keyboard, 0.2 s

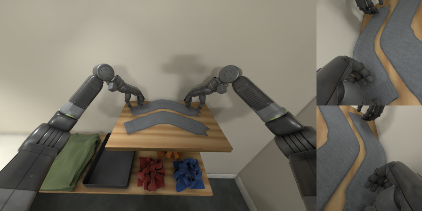R 187 338 454, -2 100 1, -88 -2 47, 32, tips 15 23 124, 21 70 125, 4 70 125, -13 71 121, -28 73 109. L -124 338 468, 1 100 1, -91 2 -42, 31, tips 15 -24 124, 21 -70 125, 4 -70 125, -13 -71 121, -28 -73 109. Base. Head 0 35. Camera 703, 0 58 81, 100 0 0

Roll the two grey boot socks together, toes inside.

R> d2 f9 s2 L> f8 s1
